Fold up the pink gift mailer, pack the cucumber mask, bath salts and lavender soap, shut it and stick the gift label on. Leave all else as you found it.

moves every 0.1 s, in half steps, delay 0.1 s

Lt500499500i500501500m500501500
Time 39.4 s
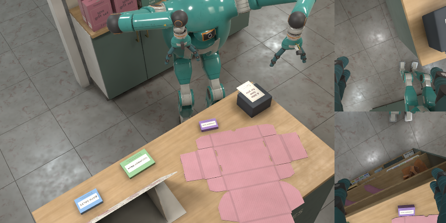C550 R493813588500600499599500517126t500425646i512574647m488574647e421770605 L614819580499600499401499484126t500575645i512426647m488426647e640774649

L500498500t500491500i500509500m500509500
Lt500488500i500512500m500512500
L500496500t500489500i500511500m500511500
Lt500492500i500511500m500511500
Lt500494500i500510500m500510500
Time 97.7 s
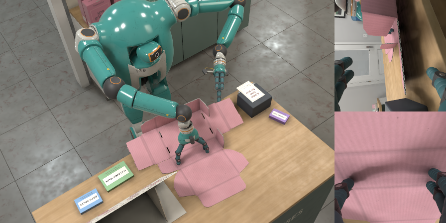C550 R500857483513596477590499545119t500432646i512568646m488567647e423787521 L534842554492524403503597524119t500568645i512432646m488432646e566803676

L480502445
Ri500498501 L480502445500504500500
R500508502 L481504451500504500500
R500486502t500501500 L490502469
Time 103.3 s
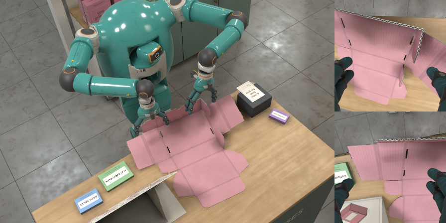C550 R456821498500600498589501545119t500432646i512567647m488568647e382763514 L510820519490598485584516552119t500568646i512432646m488432646e552772593

R411498574495500514500 L464600470514512488500e439540447
R417502581495500514500 L482610486e473550476
R418504583494500516500 L492604494500500500500e489552490
R435504562497502513500 L495590497
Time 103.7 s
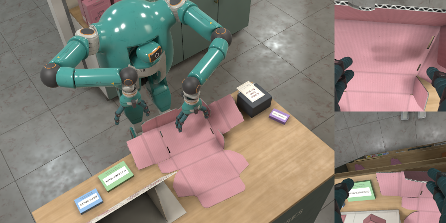C550 R435820512490599494589511545119t500432646i512567647m488568647e366759518 L501840512500600500590500543119t500568646i512432646m488432646e536780578

R468502529500502506500 L498570499
L500554498
L502544500
L500530500
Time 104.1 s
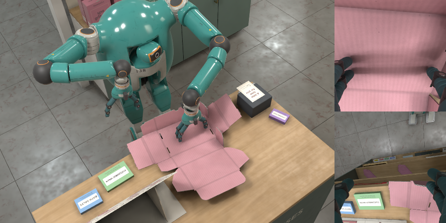C550 R426820521485598491588517544119t500432646i512567647m488568647e360758520 L500855512499600500590500544119t500568646i512432646m488432646e535789577

hold
Li500500501m500500501
hold
Lt500498501
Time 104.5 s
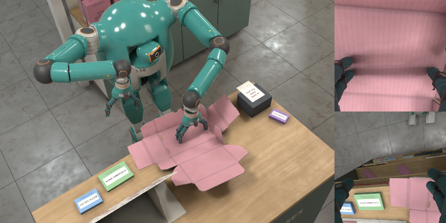C550 R426820521485598492588517544119t500432646i512567647m488568647e361758520 L500858511499600499590501544120t500569645i512433646m488433646e535790577

hold
hold
R501498496
hold
hold
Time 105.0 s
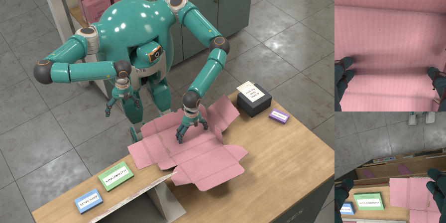C550 R426820521485598492588517544119t500432646i512567647m488568647e361758520 L500858511499600499590501544119t500570645i512433647m488433647e535790577

Lt500497501m500499500
R501500498
R501506498
R503540495e505510495 Li500499500
R505576495 Lt500497501
R505592495500502500500 Lm500499499
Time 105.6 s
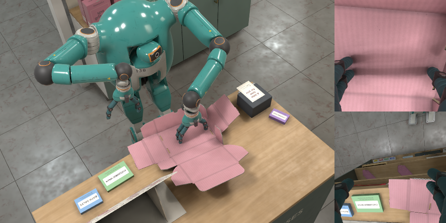C550 R426824520485598492588517544119t500432646i512567647m488568647e361759520 L500858511499600499590501544119t500569645i512433647m488433647e535790577

R505594495 Li500500499
R506588490500502500500
R510580483 Lt500496501
R516558465
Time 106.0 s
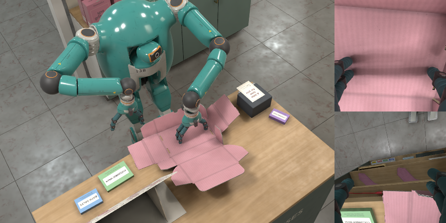C550 R428846518484598493589518542119t500432646i512567647m488568647e364769516 L500858511499600500590501544120t500569645i512432646m488432646e535791577

R520534450e521514493
R523516443 Li500500501m500500501
R527504444500500498500
R534496448502502493500 Lt500496501m500501501
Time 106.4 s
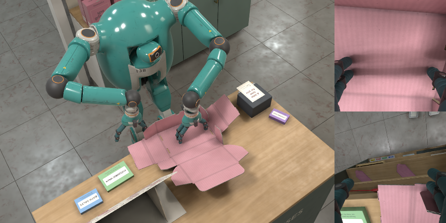C550 R432852510484598492589517542118t500432646i512567647m488568647e369774514 L501858511500600500590500544120t500569645i512432646m488432646e535790577

R543488456503502489500
R552488470505500488500
R559492487505500488500m500501499
R561496503504500491500 Li500501500
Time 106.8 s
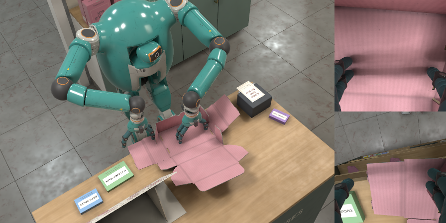C550 R441850501491599495590510542118t500432646i512567647m488567647e374775513 L501858511499600499590501544120t500569645i512432646m488432647e535791577

R560500516502500493500 Lm500501500
R552504528
R544508536e539500498 Li500501501
R530510536i500503499 Lt500495502m500502501
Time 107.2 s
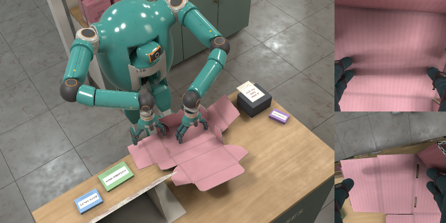C550 R453850504496600498590505543118t500432646i512565647m488568646e383777512 L500858511499600499590501544120t500569645i512432646m488432646e535791577

R516510529
R506508517i500503499
R500500500
R488474476i500503500 Lt500495501
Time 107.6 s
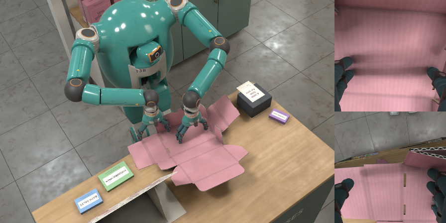C550 R458852511496600497590505542118t500432646i512567647m488568646e387777512 L501858511499600500590501544120t500569646i512432647m488432647e535790577

R475446457
R471428460i500501500
R471422466i500499500
R469422460i500498500
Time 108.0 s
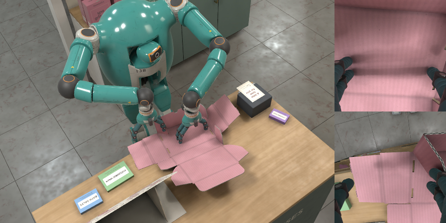C550 R453842504496600497590505542120t500432646i512569646m488568646e382773512 L501858511499600499590501544120t500569645i512432647m488432647e535791577

R465428445501500498500e469464510
R472450421505504486500 Li500502500
R482474405507510471500 Lt500494501
R506498416511516454500 Lt500494502
